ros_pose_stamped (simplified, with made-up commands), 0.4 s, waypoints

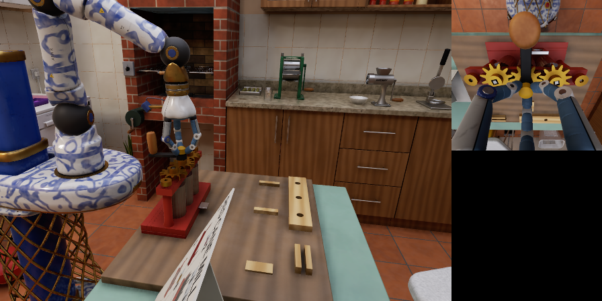R 417 -46 210, 3 -1 -100, 49 87 1, 16, tips 0 -17 146, 12 8 145, -14 9 146. Base. Camera 688 -783 496, -18 92 -35, 98 20 1
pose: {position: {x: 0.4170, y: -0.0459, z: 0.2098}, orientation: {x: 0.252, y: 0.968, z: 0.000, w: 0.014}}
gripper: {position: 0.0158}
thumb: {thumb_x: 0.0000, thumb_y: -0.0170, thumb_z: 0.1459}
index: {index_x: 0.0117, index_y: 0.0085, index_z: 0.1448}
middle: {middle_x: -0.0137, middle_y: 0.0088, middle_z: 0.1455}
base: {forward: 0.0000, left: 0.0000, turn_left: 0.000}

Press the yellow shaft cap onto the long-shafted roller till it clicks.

pose: {position: {x: 0.4170, y: -0.0457, z: 0.2189}, orientation: {x: 0.252, y: 0.968, z: 0.000, w: 0.014}}
gripper: {position: 0.0202}
thumb: {thumb_x: 0.0000, thumb_y: -0.0195, thumb_z: 0.1458}
index: {index_x: 0.0130, index_y: 0.0092, index_z: 0.1452}
middle: {middle_x: -0.0153, middle_y: 0.0095, middle_z: 0.1459}
base: {forward: 0.0001, left: -0.0002, turn_left: 0.000}
